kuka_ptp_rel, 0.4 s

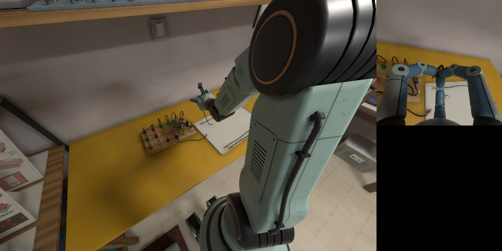R joints 27 6 137 -19 -37 115, 486 -209 282, 87 -25 -42, -35 -92 -17, 5, tips 0 -15 132, 7 6 130, -6 6 130. Torso joints 266. Base. Head -34 49. Camera 37 167 713, 55 -37 -75, -56 -83 0

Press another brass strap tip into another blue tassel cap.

PTP_REL {A1 1.58, A2 18.35, A3 -5.41, A4 -12.92, A5 -27.59, A6 -9.57}
GRIP(0.0)
